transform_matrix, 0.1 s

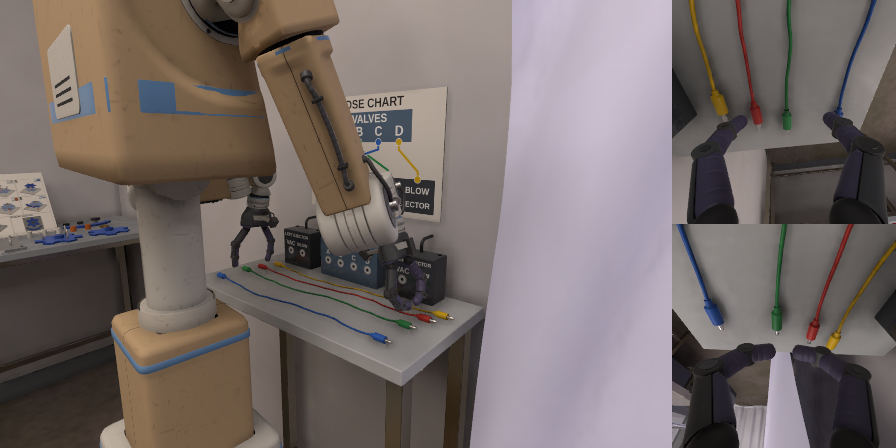R 363 -232 940, 4 -36 -93, 99 12 0, 17, tips 0 -17 130, 0 17 131. L 304 270 940, -9 12 -99, -99 -11 8, 90, tips 0 55 147, 0 -52 148. Base. Camera -220 -663 1257, 65 73 -21, 75 -67 0
right matrix: -0.109 0.993 0.042 0.363 0.925 0.117 -0.361 -0.232 -0.363 -0.001 -0.932 0.940; gripper: 0.017; thumb: 0.000 -0.017 0.130; index: 0.000 0.017 0.131
left matrix: 0.098 -0.991 -0.090 0.304 -0.987 -0.108 0.115 0.270 -0.124 0.078 -0.989 0.940; gripper: 0.090; thumb: 0.000 0.055 0.147; index: 0.000 -0.052 0.148
base: 0.000 0.000 0.000

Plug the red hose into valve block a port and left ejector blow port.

right matrix: -0.109 0.993 0.042 0.363 0.925 0.117 -0.361 -0.232 -0.364 -0.001 -0.932 0.940; thumb: 0.000 -0.018 0.130
left matrix: 0.101 -0.992 -0.076 0.310 -0.986 -0.110 0.128 0.272 -0.135 0.062 -0.989 0.939; gripper: 0.085; thumb: 0.000 0.049 0.146; index: 0.000 -0.050 0.147
